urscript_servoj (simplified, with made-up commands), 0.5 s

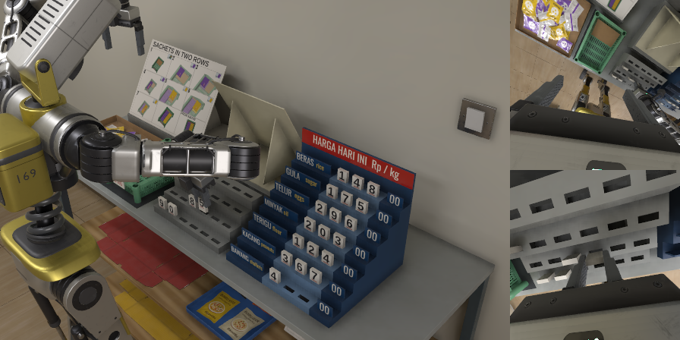R joints 81 37 -106 117 60 -73 87, 388 -112 96, 21 1 -98, 1 -100 -1, 29. L joints 134 45 -102 93 -58 107 -112, 403 221 469, 0 0 -100, 30 -95 0, 110. Torso joints 477. Base. Camera -445 -1208 1043, 59 61 -53, 71 -70 -2
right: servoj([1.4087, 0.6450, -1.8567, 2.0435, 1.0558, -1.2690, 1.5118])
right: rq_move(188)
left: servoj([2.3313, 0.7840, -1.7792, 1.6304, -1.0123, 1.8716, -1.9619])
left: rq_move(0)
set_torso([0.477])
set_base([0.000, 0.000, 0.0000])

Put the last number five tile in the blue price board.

right: servoj([1.5051, 0.8561, -1.8105, 2.2619, 1.1404, -1.3447, 1.4676])
right: rq_move(211)
left: servoj([2.3325, 0.7823, -1.7785, 1.6284, -1.0113, 1.8732, -1.9620])
